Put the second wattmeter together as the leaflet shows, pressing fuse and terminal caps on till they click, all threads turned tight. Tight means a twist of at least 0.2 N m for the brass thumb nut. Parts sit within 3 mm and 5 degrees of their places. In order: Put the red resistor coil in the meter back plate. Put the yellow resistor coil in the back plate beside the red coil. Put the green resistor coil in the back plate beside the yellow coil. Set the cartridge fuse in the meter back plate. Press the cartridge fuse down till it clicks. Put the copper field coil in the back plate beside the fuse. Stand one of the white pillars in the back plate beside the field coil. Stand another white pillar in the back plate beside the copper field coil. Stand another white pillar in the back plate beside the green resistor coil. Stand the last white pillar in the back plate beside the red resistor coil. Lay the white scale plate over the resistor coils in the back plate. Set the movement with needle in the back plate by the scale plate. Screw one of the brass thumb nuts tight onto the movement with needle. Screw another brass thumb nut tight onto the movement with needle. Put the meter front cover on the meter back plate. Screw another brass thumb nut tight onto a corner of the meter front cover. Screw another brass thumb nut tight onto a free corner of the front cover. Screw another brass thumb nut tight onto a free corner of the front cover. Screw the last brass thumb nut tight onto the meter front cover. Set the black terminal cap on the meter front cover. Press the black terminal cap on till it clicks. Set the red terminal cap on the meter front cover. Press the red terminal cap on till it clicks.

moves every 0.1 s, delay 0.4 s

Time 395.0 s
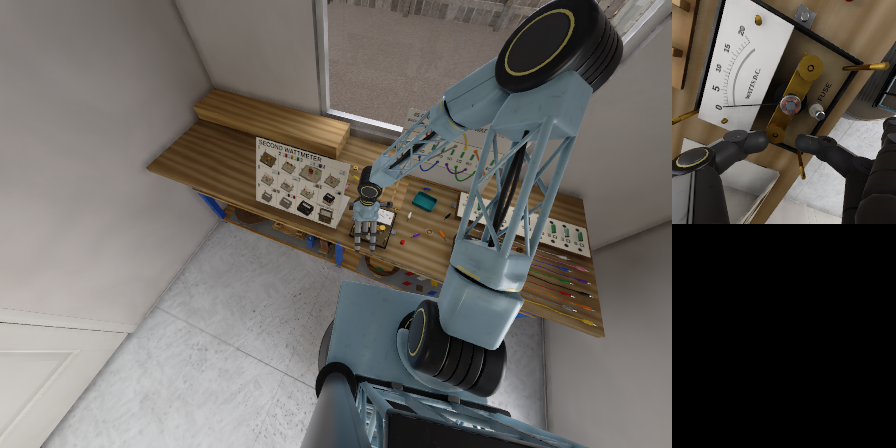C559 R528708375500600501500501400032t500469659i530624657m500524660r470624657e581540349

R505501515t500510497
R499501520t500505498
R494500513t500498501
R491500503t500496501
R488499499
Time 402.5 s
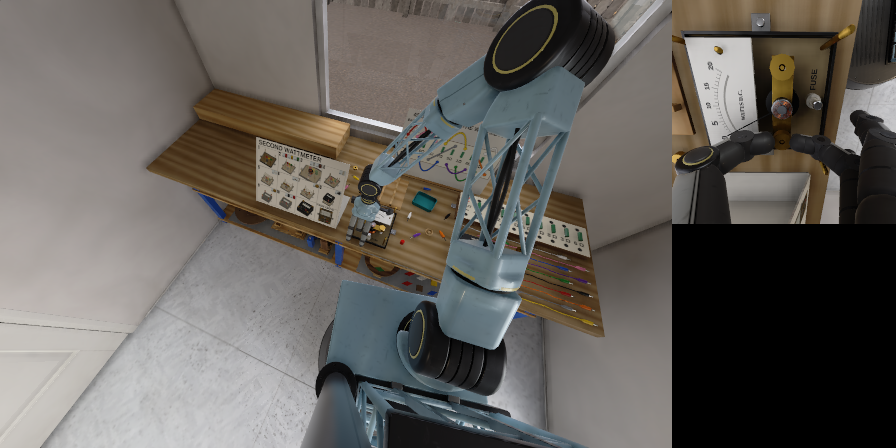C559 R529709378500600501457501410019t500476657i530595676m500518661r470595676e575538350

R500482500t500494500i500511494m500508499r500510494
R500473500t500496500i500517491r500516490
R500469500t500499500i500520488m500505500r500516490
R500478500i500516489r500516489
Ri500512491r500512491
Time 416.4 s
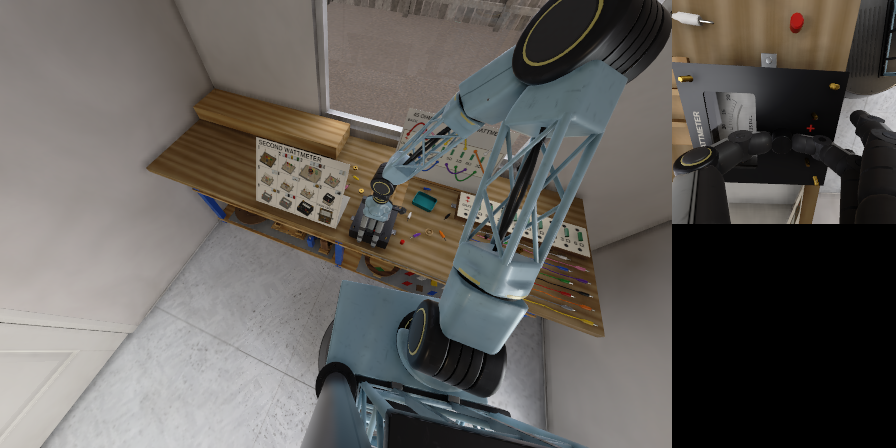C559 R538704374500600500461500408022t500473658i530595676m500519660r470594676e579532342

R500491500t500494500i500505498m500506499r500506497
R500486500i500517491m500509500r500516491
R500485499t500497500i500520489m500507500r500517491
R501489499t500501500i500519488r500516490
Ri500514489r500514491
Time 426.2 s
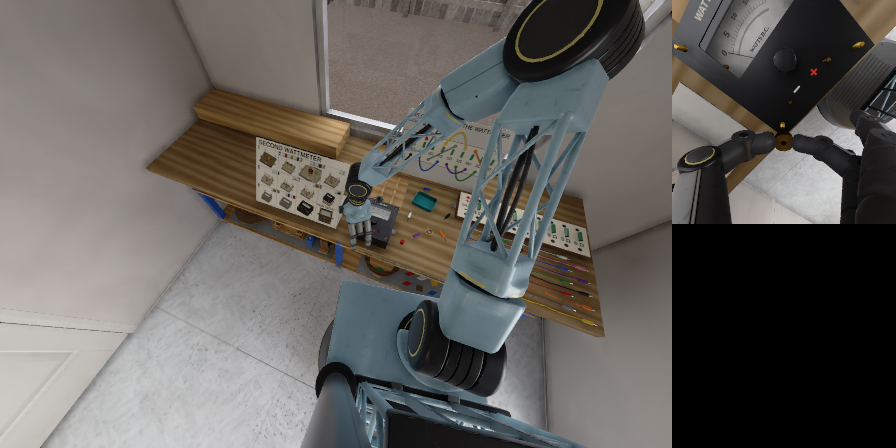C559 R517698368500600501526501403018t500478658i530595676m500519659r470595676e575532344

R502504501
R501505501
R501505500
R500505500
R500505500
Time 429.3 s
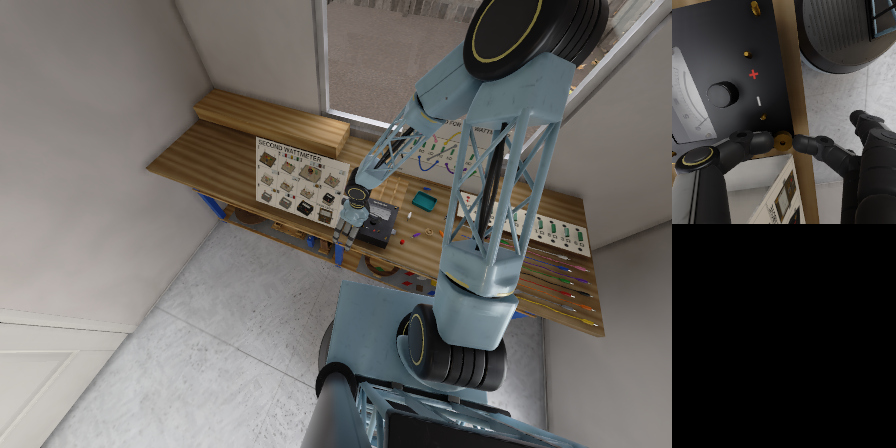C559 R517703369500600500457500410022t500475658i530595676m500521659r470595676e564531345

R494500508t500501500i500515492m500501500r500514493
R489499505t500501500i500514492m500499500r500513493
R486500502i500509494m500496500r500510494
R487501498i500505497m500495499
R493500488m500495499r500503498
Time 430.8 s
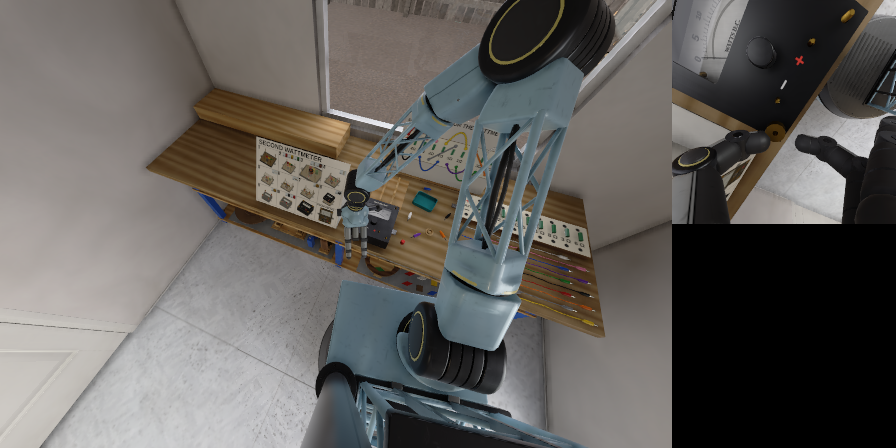C559 R517703366500600500508500400031t500470659i530622659m500524660r470622659e570533346

R501500520t500505498r500502498e509508506
R494500517t500501500r500503497e503507507
R489500507t500498501i500501499r500505496e495504505
R486500499r500505496e490501503
R486500498
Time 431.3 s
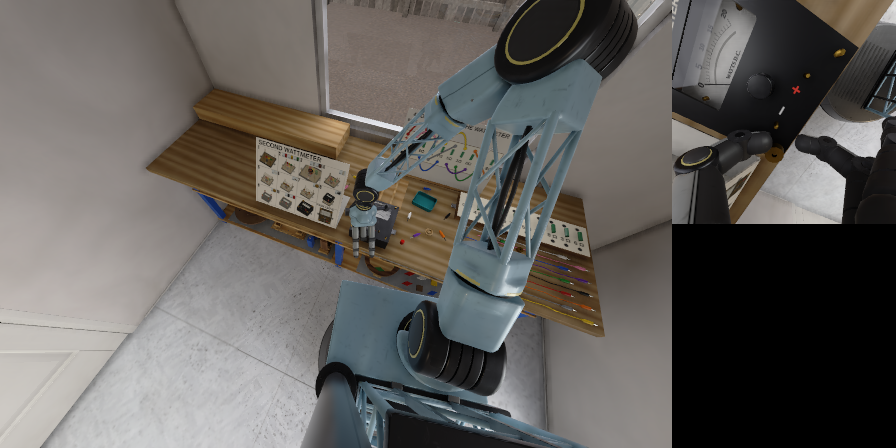C559 R523703369501600500508500400025t500475657i530623658m500524660r470620662e575534346

R485500499m500498500r500504496
R484500501m500496500
R485500501m500495499
R487500498m500494498r500501499
R493500487m500495498
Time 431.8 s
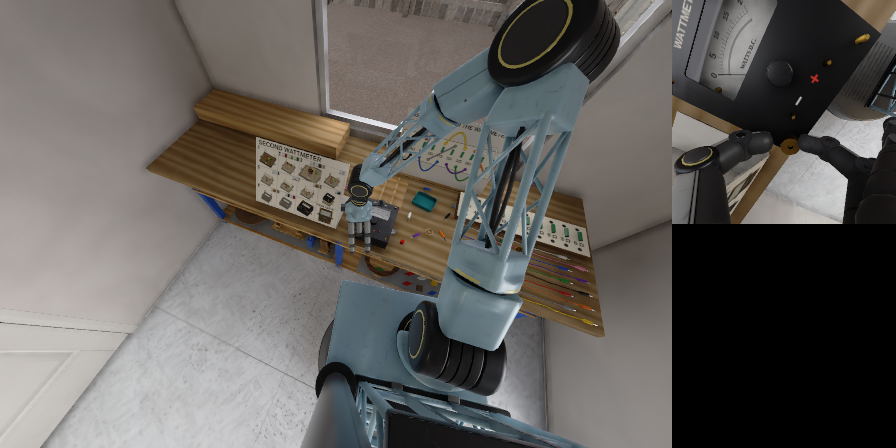C559 R517703371501600500508500400030t500474658i530624657m500528661r470623659e572535348

R500500478m500499500
R507499483m500501500
R511499494
R514500501m500501500
R517501502t500501499
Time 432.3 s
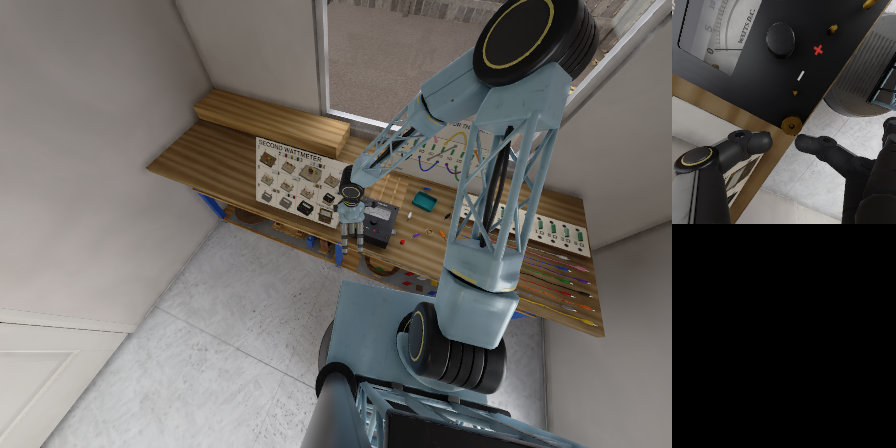C560 R512703368501600500508500400026t500474658i530624657m500523660r470625657e566534348

R518501499
R517501497t500505498
R516501497t500507498
R514501500
R508501511t500508497
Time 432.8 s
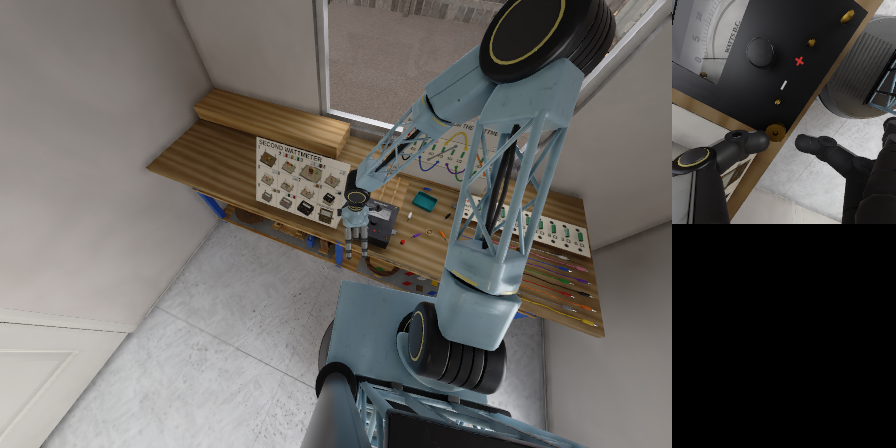C559 R517703366500600501508500400031t500469659i530624657m500524660r470625657e570533346

R501501520t500506498
R494501517t500501500
R489500507t500498501
R487499499
R486499497
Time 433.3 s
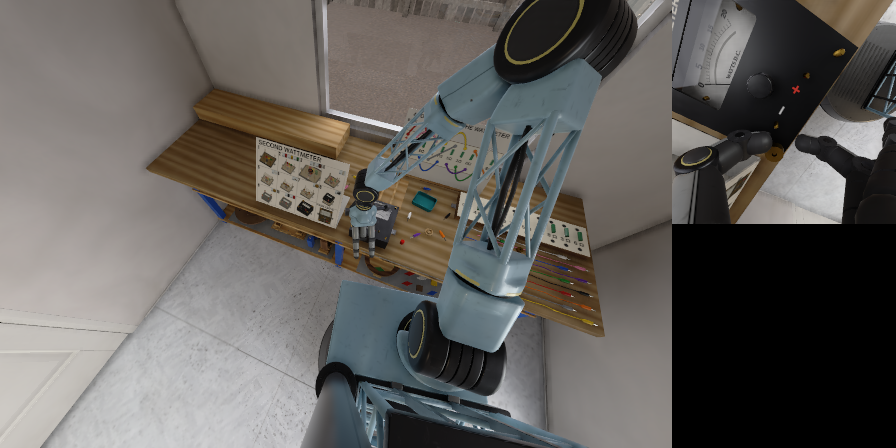C559 R523703369500600500508500400025t500475657i530624657m500524660r470625657e575534346

R485500499
R484500501m500496499
R485500501m500495499
R487500500m500494498
R492500499
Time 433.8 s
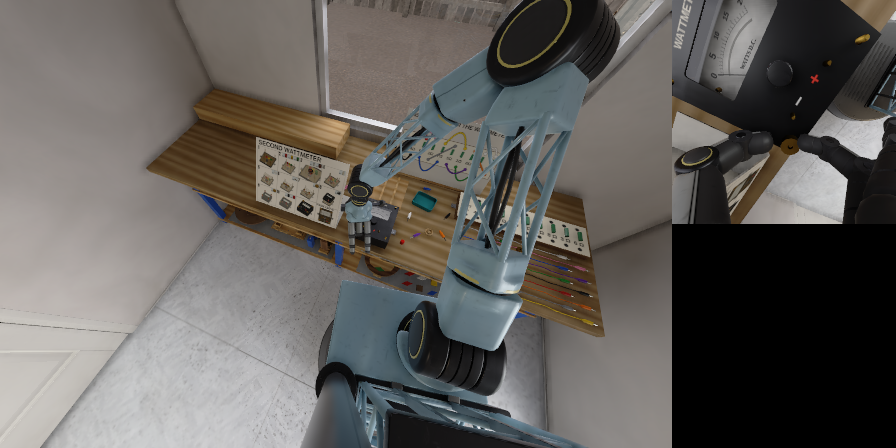C559 R518703371501600500508500400030t500474658i530624657m500527661r470625657e571535348

Rm500499500
Rm500501500
Rm500502501
R501500498
R501500488
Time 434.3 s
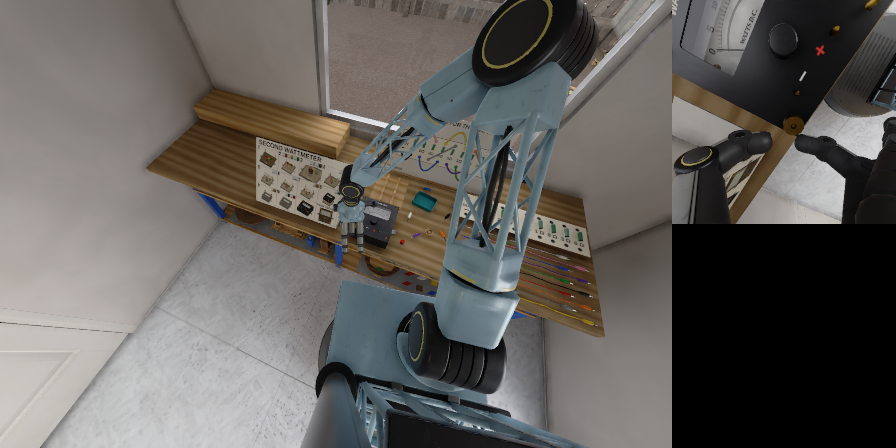C559 R512703371501600500508500400025t500474658i530624657m500522659r470625657e568536349

R503499479e496493494
R507499483
R511499494
R513500502
R517501502
R519501500
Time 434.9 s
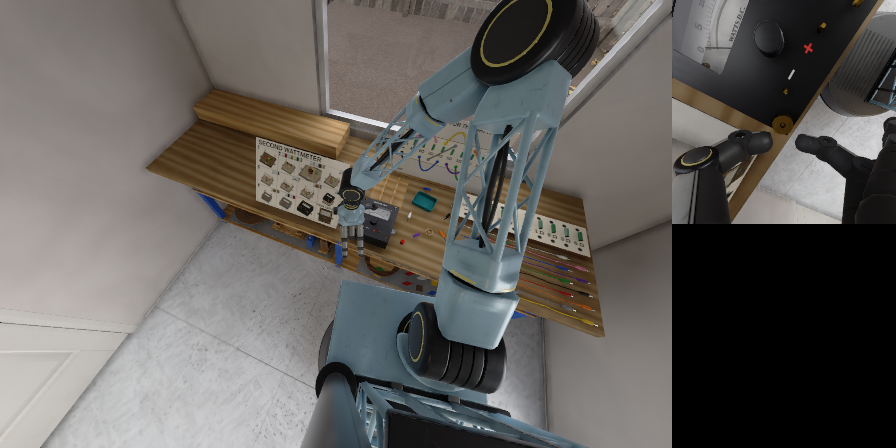C559 R513703366501600500508500400027t500474658i530624657m500524660r470625657e567533347

R518502497t500505499
R516502497
R514502500t500507498
R508501510t500508498
R501500521t500504499
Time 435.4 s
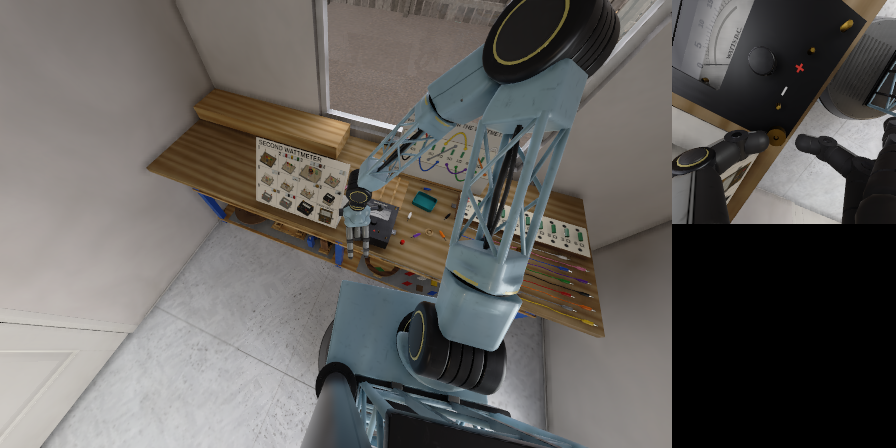C559 R519703366500600500508500400031t500470659i530624657m500524660r470625657e571533345

R494500517t500499500
R489500507
R486500499
R485500497
R485500499m500497499
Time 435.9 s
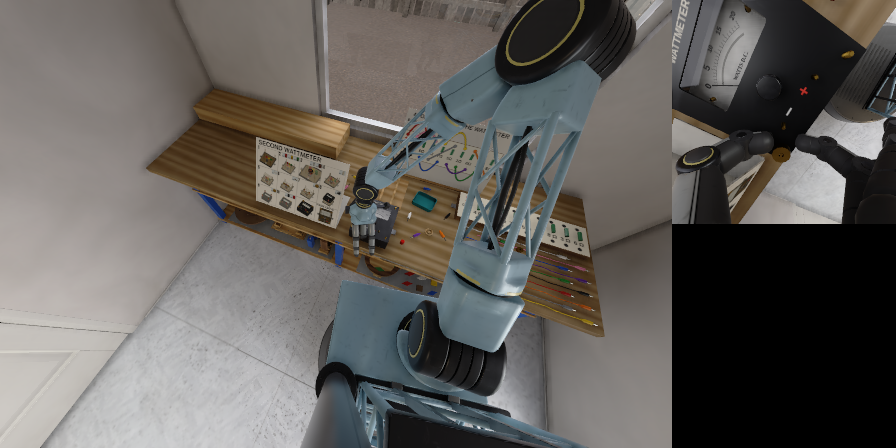C559 R523703371500600500508500400025t500476657i530624657m500524660r470625657e575535347

R485500501
R486500501m500495498
R487500498m500494498
R493500488
R500500478m500499500
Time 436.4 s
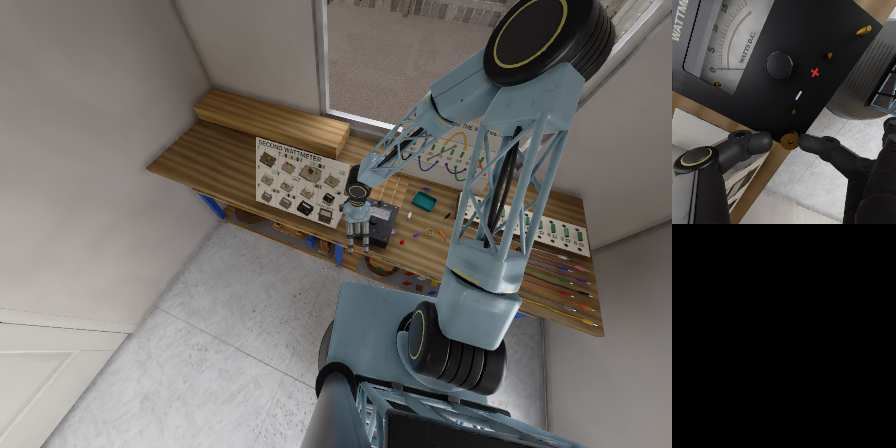C559 R516703371501600500508500400031t500474658i530624657m500528661r470625657e570535348

R507500482m500501500
R511499493
R513500502
R517501502
R519501500t500503499
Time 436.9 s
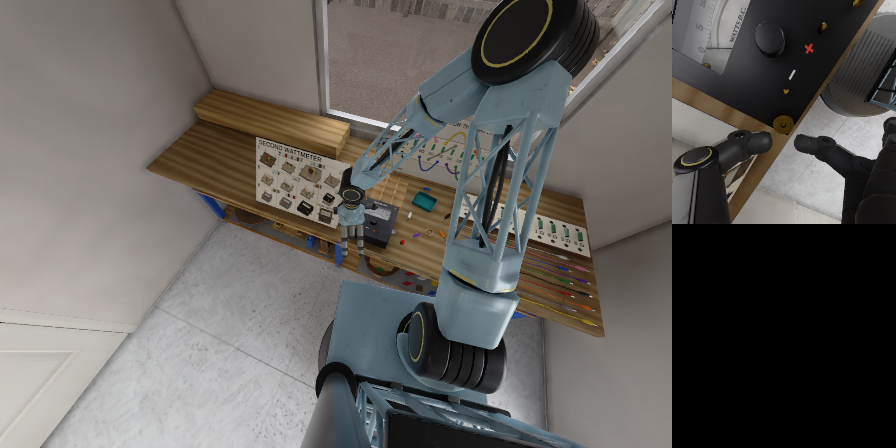C559 R513703366501600500508500400026t500474658i530624657m500522659r470625657e566533347

R517501497t500505499
R516501497t500507499
R514502500t500508498
R508502511t500508498
R501501521
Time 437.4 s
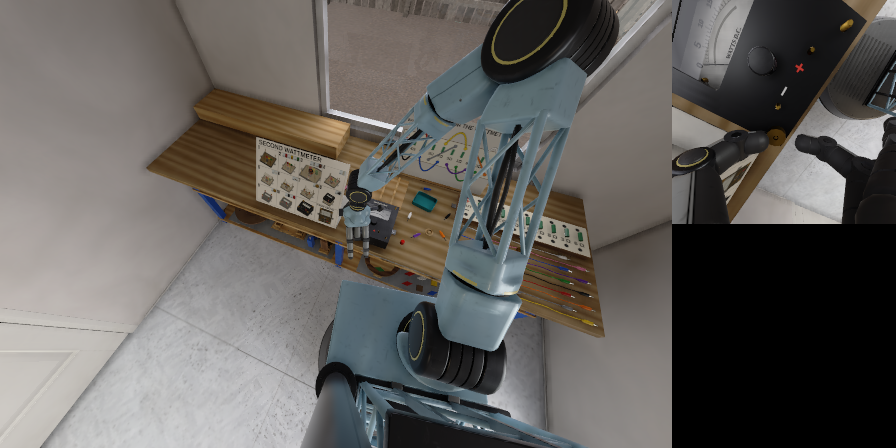C559 R519703366500600500508500400031t500469659i530624657m500524660r470625657e570532345

R494500517t500499500
R489500506
R486499499
R485499498
R485500500m500497500
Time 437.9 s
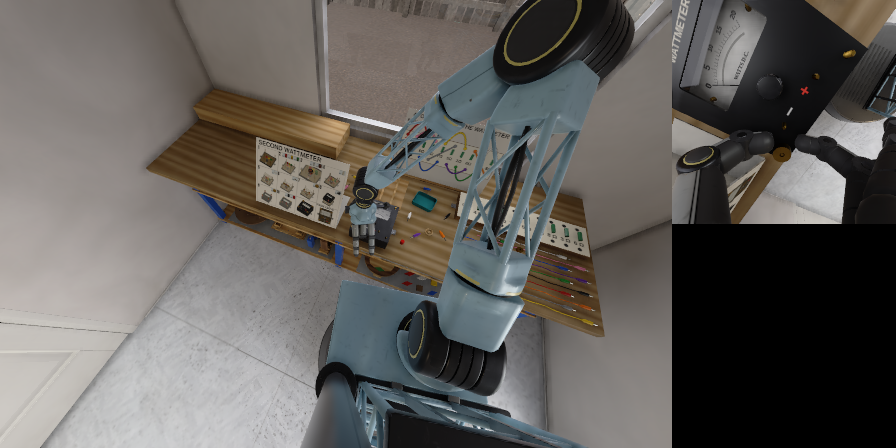C559 R523703371501600500508500400024t500476657i530624657m500524660r470625657e575535347

R485500501
R485500501m500495499e493503504
R487500498m500494499e493502503
R494500487e492497498
R500500478m500499500e491492494
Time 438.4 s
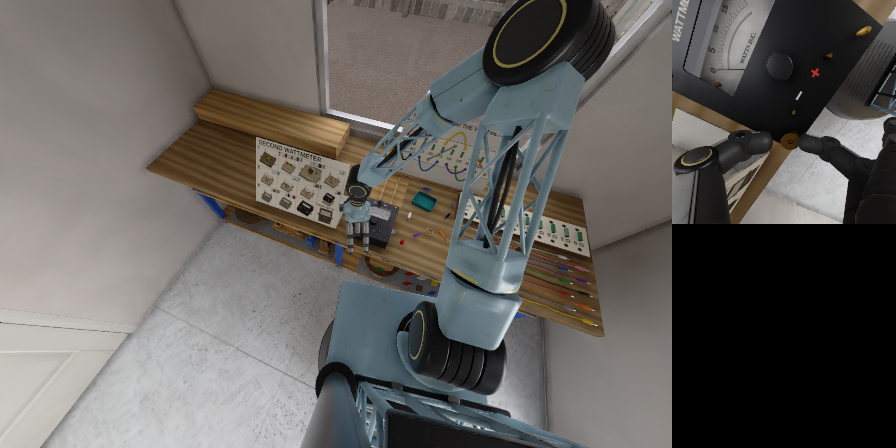C559 R515703371501600500508500400030t500474658i530624657m500528661r470625657e570535348

R506500482m500501500e497492493
R511500494m500502500
R514500502
R517500502
R519501499
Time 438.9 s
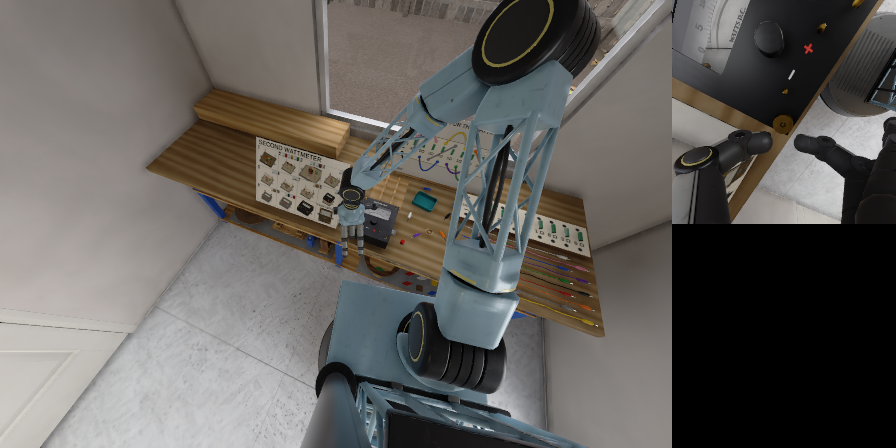C559 R513703366501600500508500400025t500474658i530624657m500522660r470625657e566533347

R517501497t500505499
R516502497t500506499
R515502500t500507498
R509502510t500508498
R501500521t500503499
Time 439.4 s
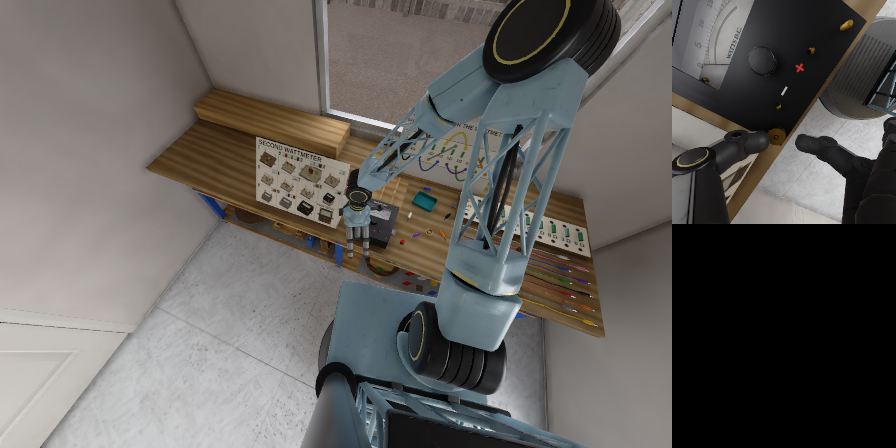C559 R519703366500600501508501400032t500469659i530624657m500524660r470625657e571532345

R493500517t500499500
R489500507
R487500499
R485500498
R481500498
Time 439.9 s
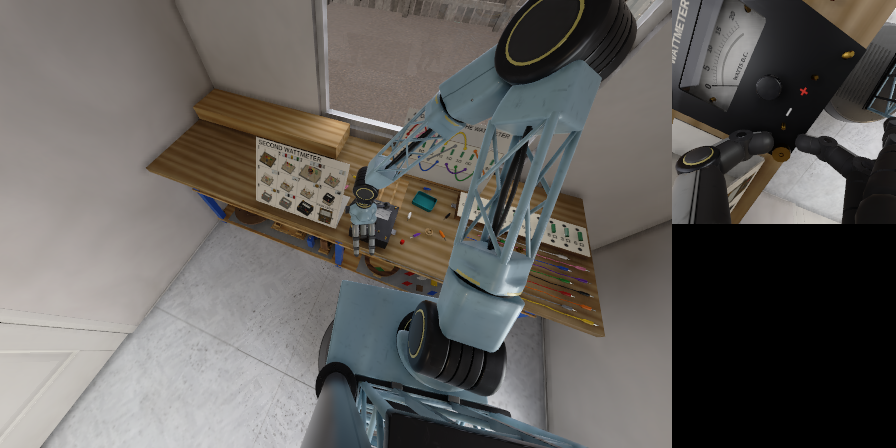C560 R522703372500600500508500400026t500475658i530624657m500524660r470625657e575535346

R479500500m500497499
R484500501m500495499
R488500500
R493500499m500496499
R497500499m500499500
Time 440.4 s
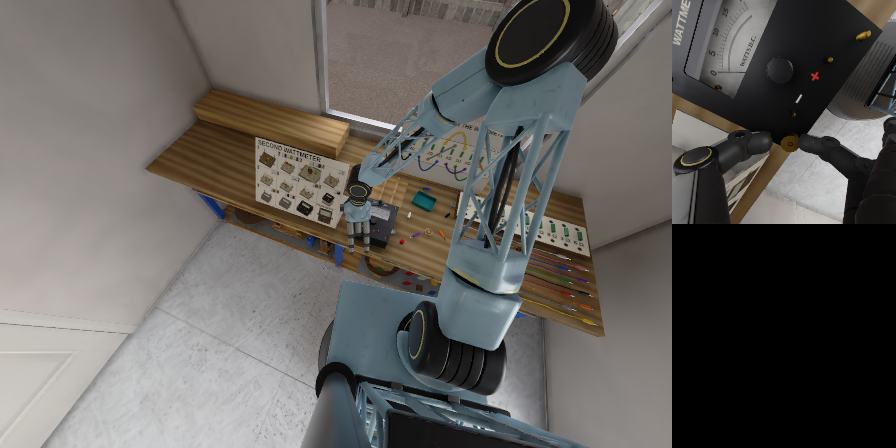C559 R516703371501600500508500400031t500474658i530624657m500528661r470625657e570535348

Rm500501500
hold
R500500498t500499500m500502500
R501500490
R503499483
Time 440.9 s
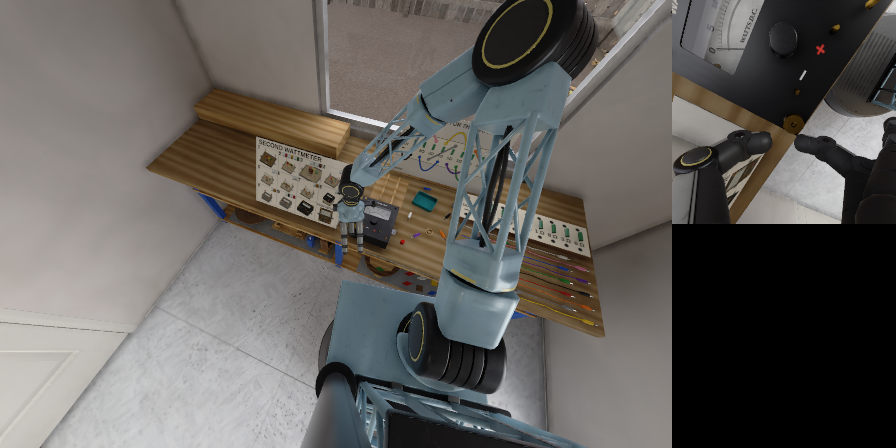C559 R512703371501600500508500400026t500474658i530624657m500523660r470625657e568536349

R512499490
R519499503500498500500
R516501508500487500500
R506501504500475500500t500502500m500499500
R500500500500469500500t500506500m500495500
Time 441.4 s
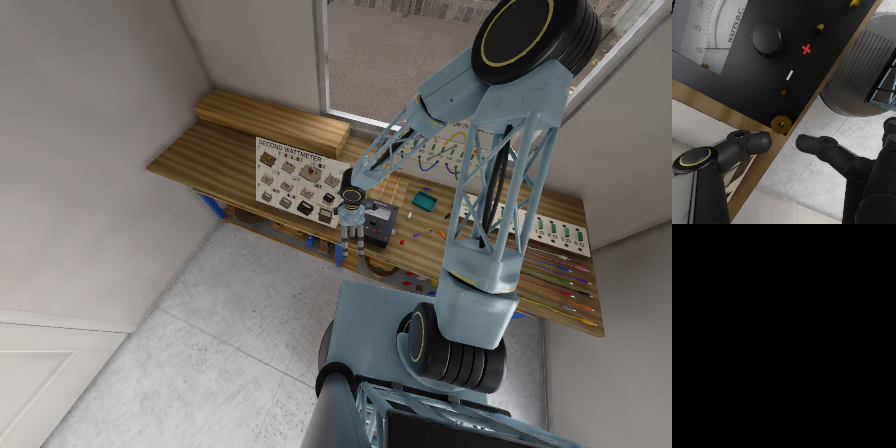C559 R514703367501600500508500400028t500473658i530624657m500525660r470625657e567533347

R501500500500470500500
R501500500500481500500m500495500
Rt500498500m500495500
Rt500501499i500499501m500495498r500499501
R500501499500501500500t500509495i500495505m500484491r500494505
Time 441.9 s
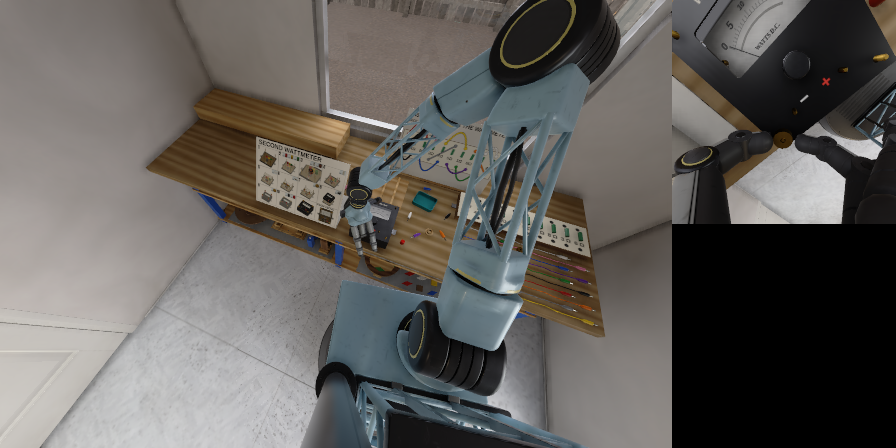C559 R518703369500600500546500411022t500476658i530624657m500521660r470625657e575536348

Rt500517491i500493506m500476484r500493506
R499500500500501500500t500517490i500493506m500475484r500492506
Rt500518491i500492506m500474485r500492506
Ri500492506m500473484r500492506
R500500500500502500500t500518490i500492506m500473483r500492505
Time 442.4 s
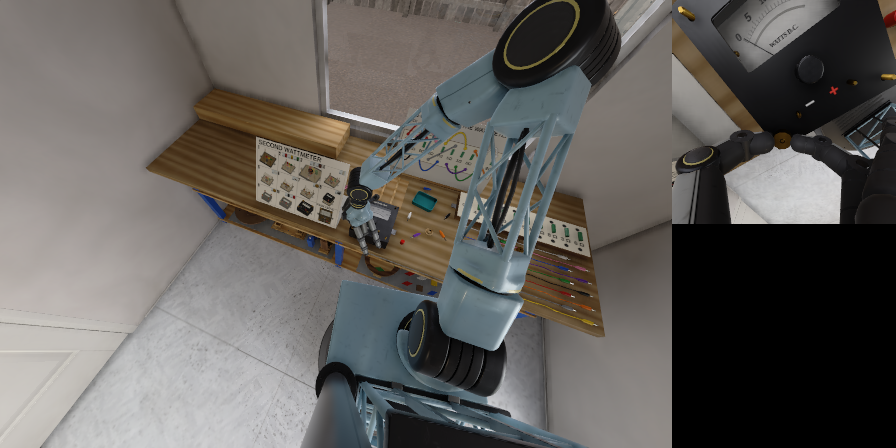C559 R518703369501600500551500414018t500477657i530621660m500518659r470620661e576537348

R500501499500510500500t500519490i500492505m500472482r500492505e499500501
R500501499500519500500i500493505r500492505
R499501499500524500500i500495503r500492505
R499501499500526500500i500496502r500492505
R499501499500526500500t500518489i500499500r500493504
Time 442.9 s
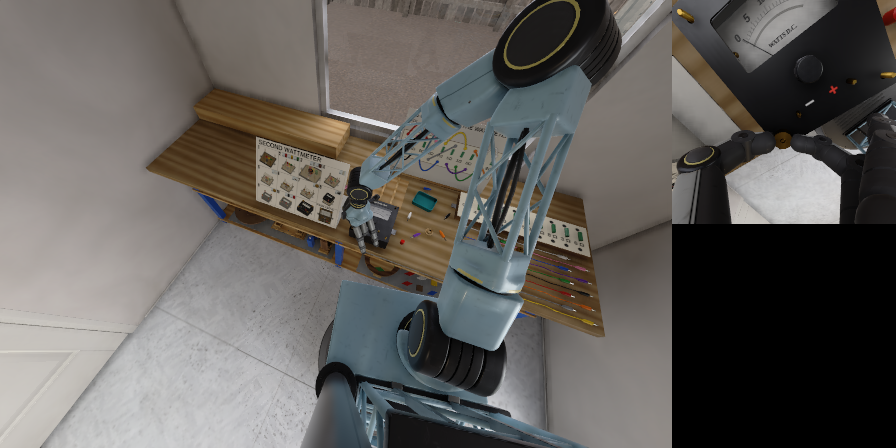C559 R518703369501600500546500411017t500478658i530609669m500518660r470608669e576537348

R499501499500525500500i500498501
R499501500500525500500i500496502
R499501500500526500500
R499501500500526500500
R499501500500526500500i500497501r500499500
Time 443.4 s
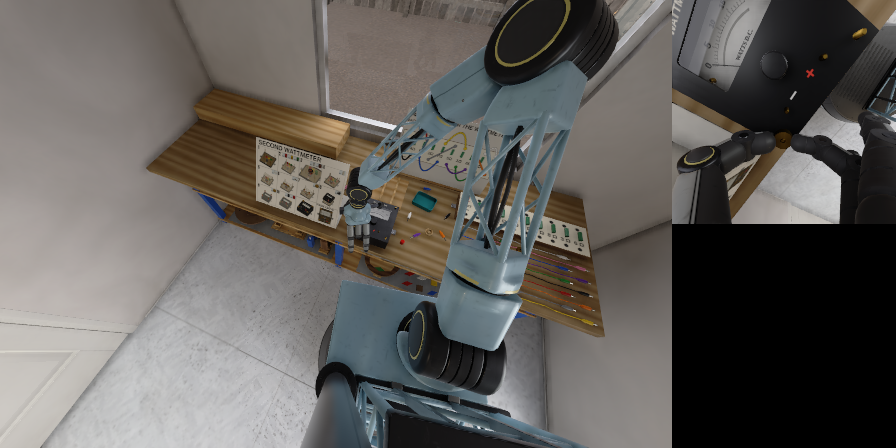C559 R518703369500600500504500400017t500478658i530604672m500518660r470598675e570534347

R499501500500526500500
R499501500500526500500i500497501r500499500
R500501500500526500500i500497501r500498500
R500501500499526500500
R500501500499526500500
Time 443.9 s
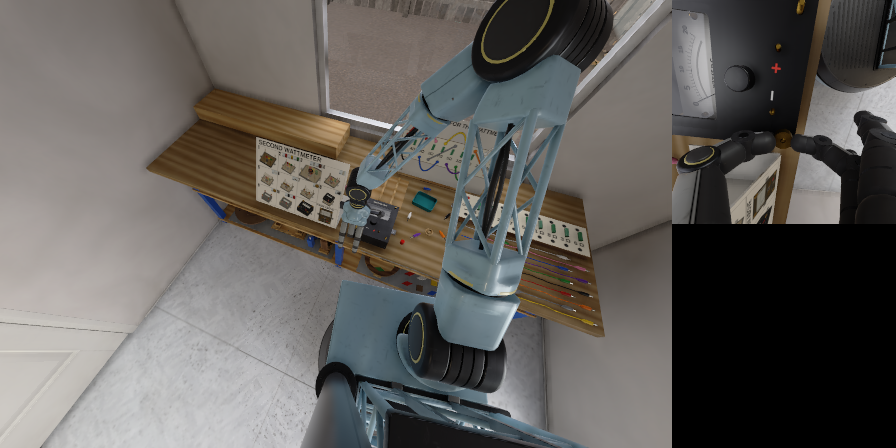C559 R517703369500600500455501411017t500478658i530597675m500518660r470596676e563531345

R500501500500526500500
R500501500500526500500
R500502500500524500500
R500502500500516500500
hold
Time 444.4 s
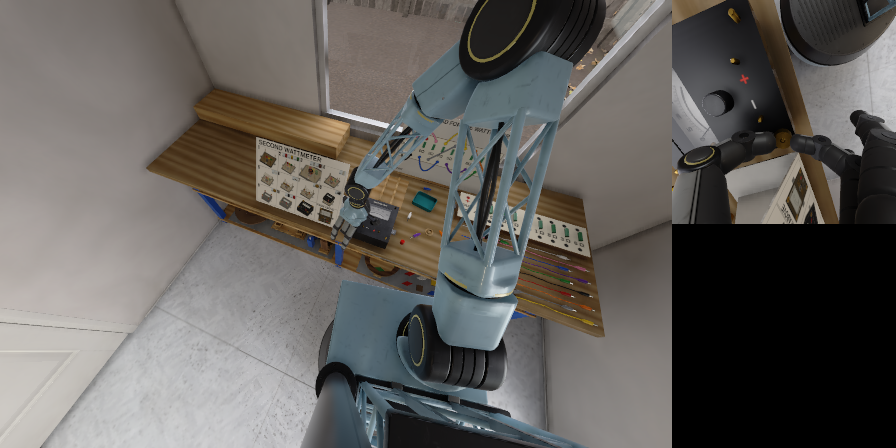C559 R517703369500600500424500435016t500478657i530595676m500517659r470594676e557529343

hold
R500501500t500514493m500478487
Rt500505498m500492497
R500500500t500499500m500499500
Rm500501500
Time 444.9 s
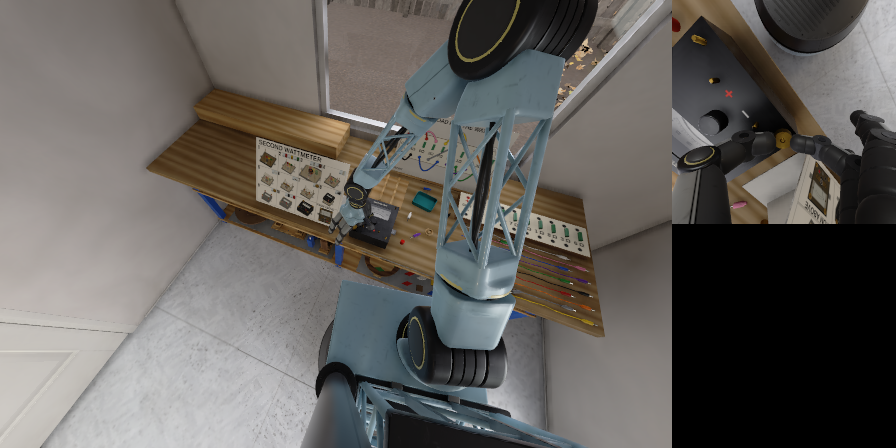C559 R517703369500600500412500453016t500478657i530595676m500517659r470594676e553528342

R501500500t500499500
R501499500t500499500m500502500
R500496500t500496500i500504498m500505500r500504498
R500494500t500494500i500512494m500508500r500512494
R500490500i500520489r500516491
R500488500i500520488r500521488
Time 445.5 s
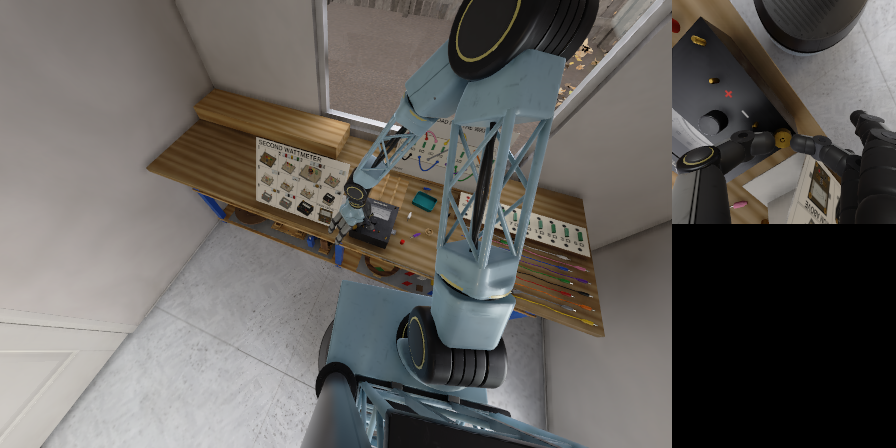C559 R517703369500600500411500454018t500477657i530595676m500518659r470594676e554528342

R500491500t500499501i500516489r500514491
Ri500510492r500511492
R500499500i500506495r500508494
Ri500504497
R501499499t500498500m500502501r500504497
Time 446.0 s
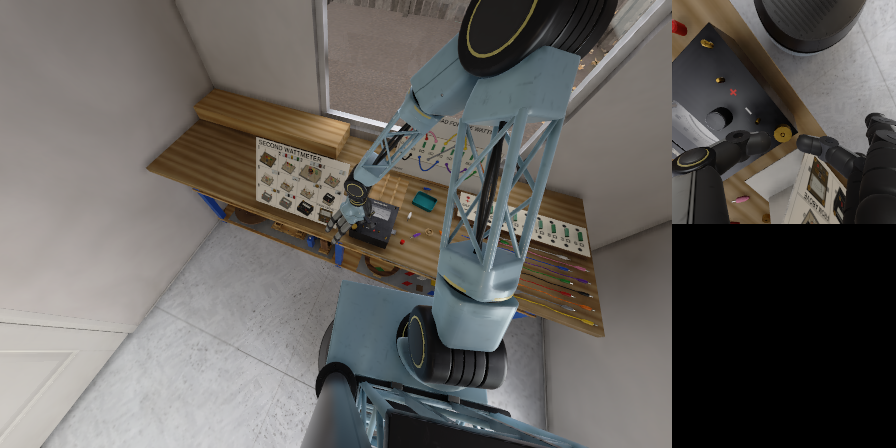C559 R517698369500600500411500454031t500472657i530616664m500526660r470614665e556525339

R507494499500501500500
R516489499m500502500
R532491497500502500500m500501500
R547498495500503500500i500502498
R555502494500504500500
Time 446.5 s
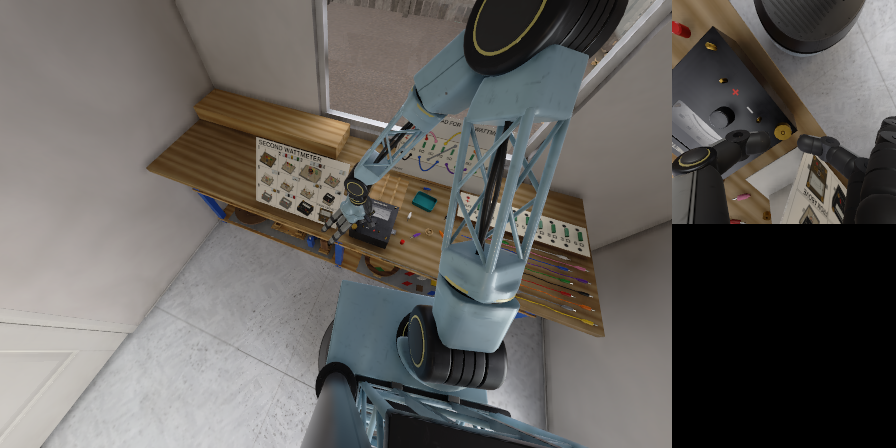C559 R518698369500600500411500455033t500471658i530623658m500527660r470625657e557524338

R558503494500504500500
R558504493499503500500
R558504494499503500500
R558503494500504500500
R558503493500504500500
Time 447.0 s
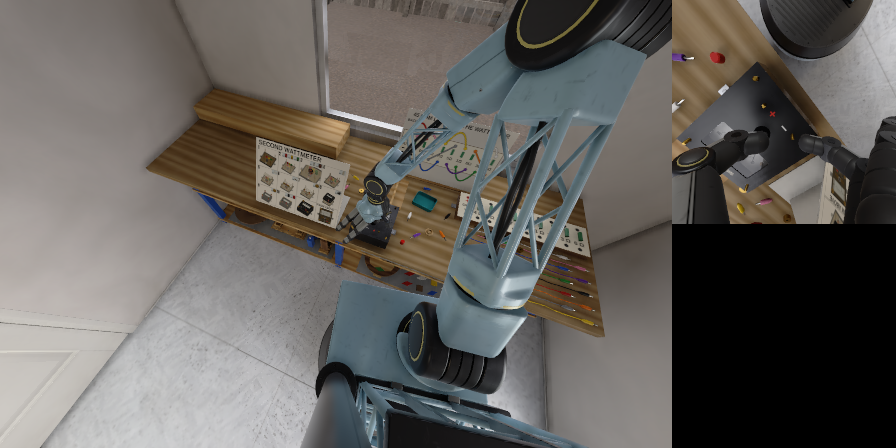C559 R541696366500600500409500460035t500470658i530623659m500528660r470625657e571521332

R558503493500504500500
R558503494500504500500
R557503494500504499500
R557503494500503499500
R557503494500503499500
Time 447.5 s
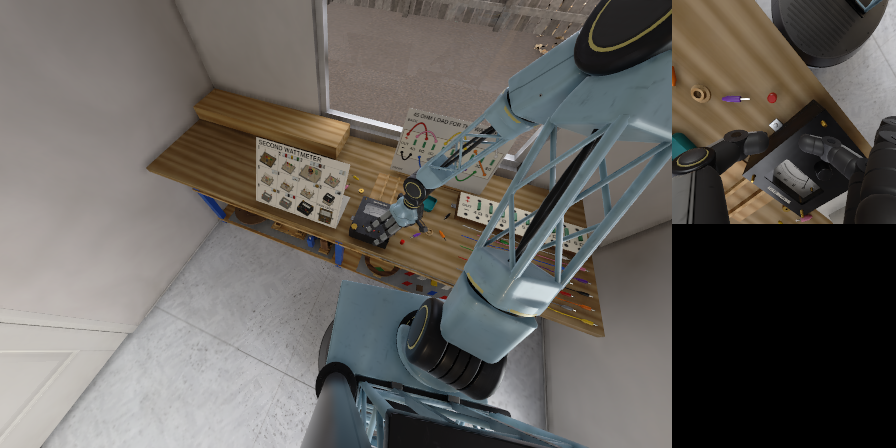C559 R568697362499600499406499465035t500470658i530623659m500528660r470625657e591521324

R558503494500504500500
R558503493500504500500
R558503494500504499500
R558503494500503499500
R557503494500504500500e534512475
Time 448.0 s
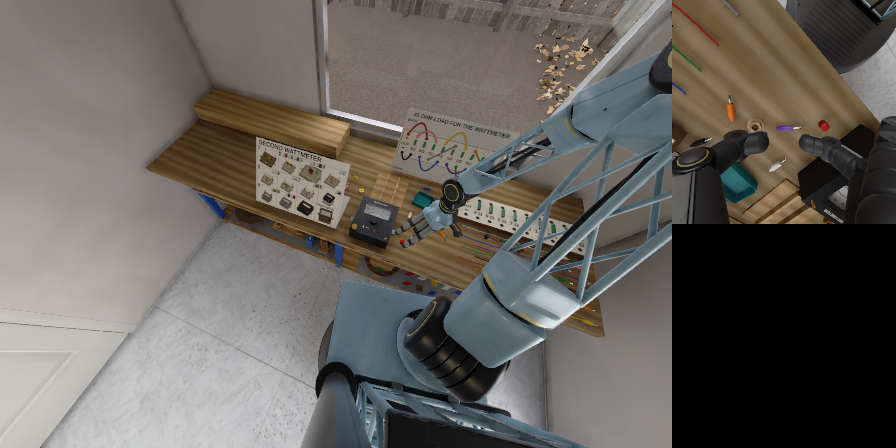C559 R598699359499600499404499471035t500470658i530623659m500528660r470625657e610524314

R558503494501504500500e533513474
R558503493500504499500e530514476
R557503494500503499500e527514478
R557503494500503500500
R558504494501504500500
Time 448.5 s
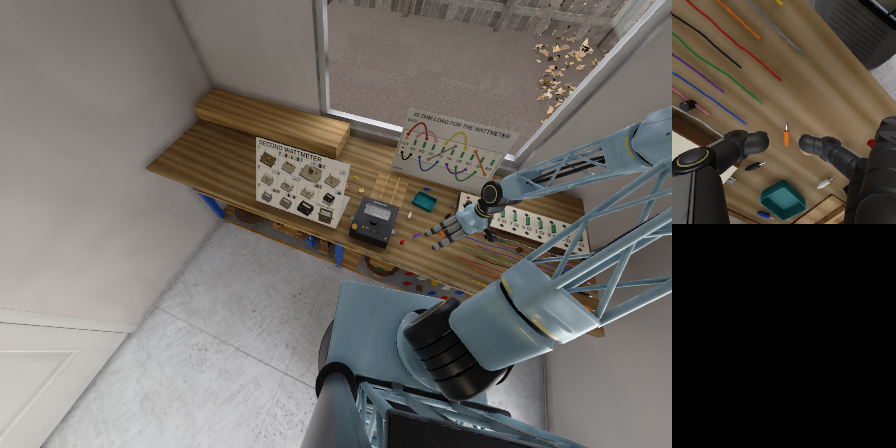C559 R631701355498600499403498478035t500470658i530623659m500528660r470625657e628530301

R558504494500504499500
R557503494500504499500
R557503494500504499500
R557507493500504499500
R555512494500503499500
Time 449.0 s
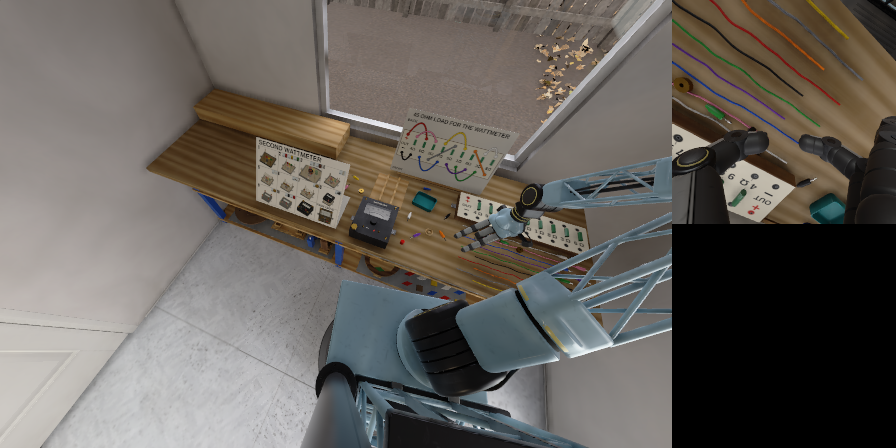C559 R658703352498600499401498483035t500470658i530623659m500528660r470625657e643539289

R547519495500503500500
R537525496
R522525498501501499500
R509519500
R501510500
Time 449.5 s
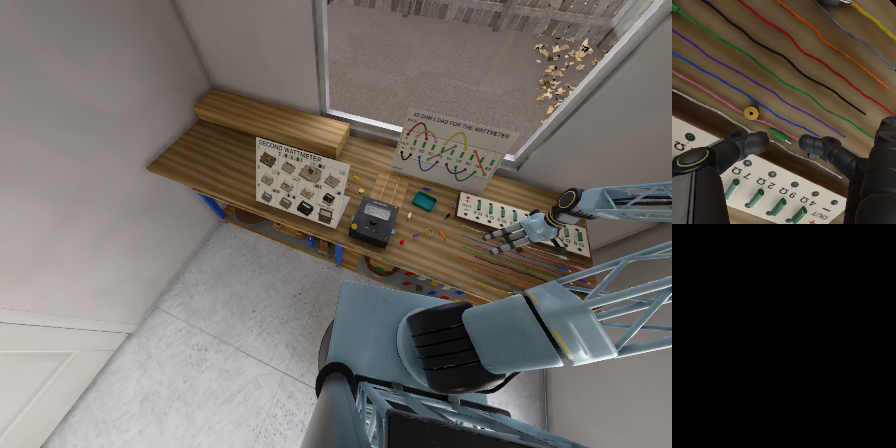C559 R687706348498600499401498489035t500470658i530623659m500528660r470625657e654552282

hold
hold
hold
hold
R500500500
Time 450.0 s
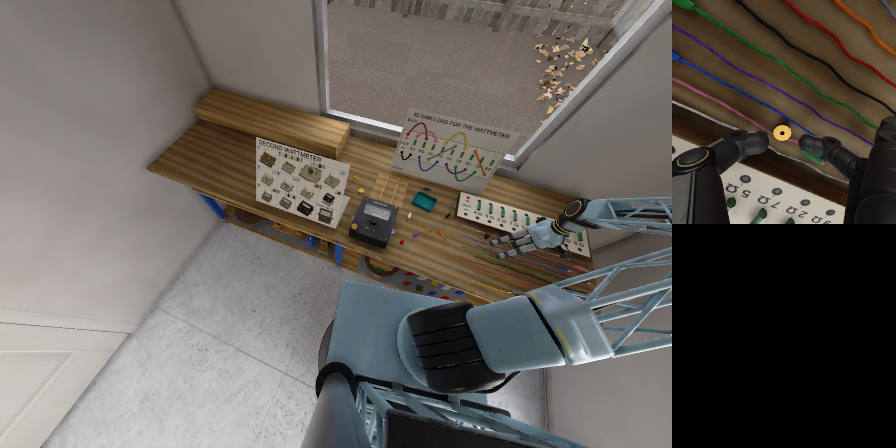C559 R695716347498600500400498491035t500470658i530623659m500528660r470625657e659559283

R500501500
R500502500
R500503500
R500503500
R499504500
R499504500
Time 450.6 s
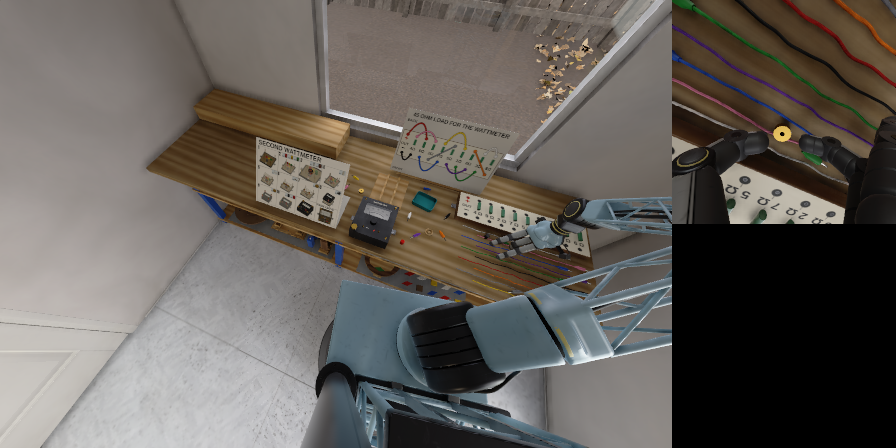C559 R695716347498600500400498491035t500470658i530623659m500528660r470625657e659559283

R500505500
R500505500
R500505499
R500504499
R500504500
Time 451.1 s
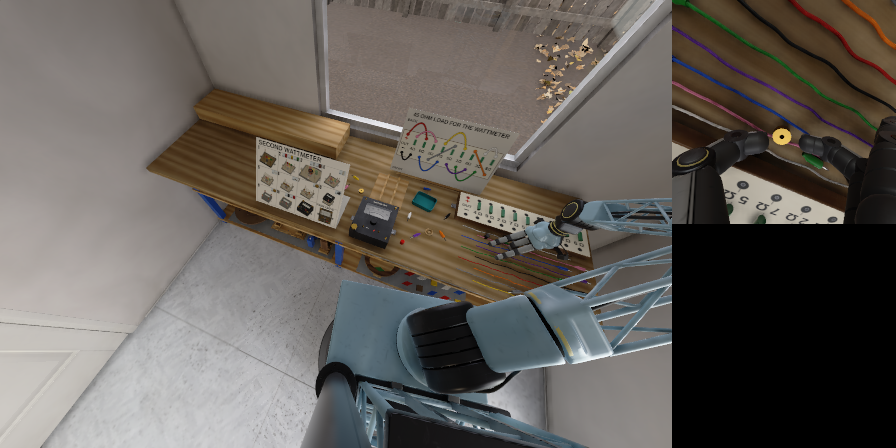C559 R695718347498600500400498491035t500470658i530623659m500528660r470625657e659560284

R500505500
R500505500
R500500500t500502500i500502498m500498500
Rt500505500m500495500
Rt500509500m500491500
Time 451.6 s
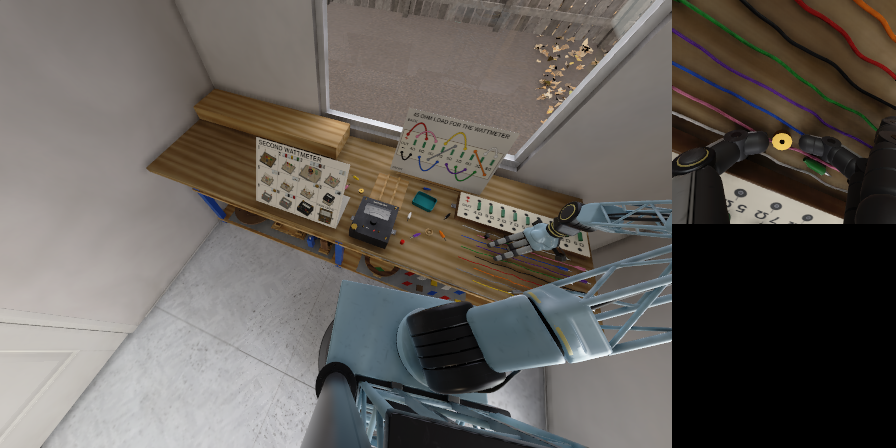C559 R695721347498600500400498491035t500470658i530623659m500528660r470625657e660562285

Rt500504500m500495500
Rt500502500m500495500
Rt500501500m500497500
Rt500502500m500499500
Rt500499500m500498499
